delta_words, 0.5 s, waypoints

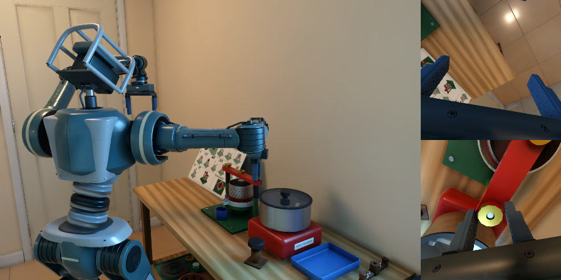R 179 427 1238, 0 100 0, 33 0 94, 39. L -301 178 1389, 0 100 0, -96 0 27, 110. Base. Camera 640, 0 22 98, 100 2 0

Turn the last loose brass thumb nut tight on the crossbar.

R ccw 63
